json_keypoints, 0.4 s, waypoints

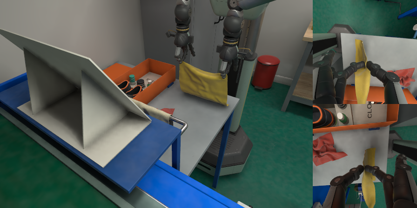R 419 -127 226, 0 0 -100, -100 0 0, 0, tips 0 -11 143, 23 84 143, 0 7 145, -23 87 141. L 414 101 207, -1 0 -100, 100 1 -1, 0, tips 0 11 143, 23 -79 145, 0 -6 144, -23 -84 143. Base. Camera 1274 372 711, -62 -49 -61, -59 80 -5
{"right": {"points": [418.5, -127.1, 345.7, 428.6, -127.4, 225.7, 408.6, -127.4, 225.6], "thumb": [0.0, -10.9, 143.5], "index": [23.0, 83.6, 143.3], "middle": [0.0, 6.6, 144.9], "ring": [-23.0, 86.9, 141.4]}, "left": {"points": [414.9, 101.8, 327.4, 424.0, 101.4, 207.3, 403.9, 101.2, 207.5], "thumb": [0.0, 11.3, 143.5], "index": [23.0, -78.7, 145.1], "middle": [0.0, -6.5, 143.9], "ring": [-23.0, -83.6, 143.3]}, "base": [0.0, 0.0, 0.000]}

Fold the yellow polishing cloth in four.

{"right": {"points": [420.2, -126.9, 344.4, 430.6, -127.1, 224.4, 410.6, -127.1, 224.4], "thumb": [0.0, -5.1, 141.3], "index": [23.0, 89.0, 139.3], "middle": [0.0, -2.5, 140.8], "ring": [-23.0, 89.6, 139.2]}, "left": {"points": [417.0, 102.5, 326.3, 426.3, 102.0, 206.2, 406.3, 101.8, 206.3], "thumb": [0.0, 5.8, 141.3], "index": [23.0, -79.1, 144.9], "middle": [0.0, 0.7, 140.8], "ring": [-23.0, -88.4, 139.7]}, "base": [-0.1, 0.0, 0.000]}
